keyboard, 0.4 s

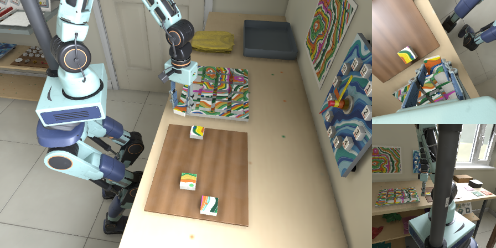R -18 630 732, 0 100 0, -89 0 45, 47. Camera 712, 0 70 71, 100 1 0

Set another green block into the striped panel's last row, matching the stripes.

> d27 f1 w116 e33 x8
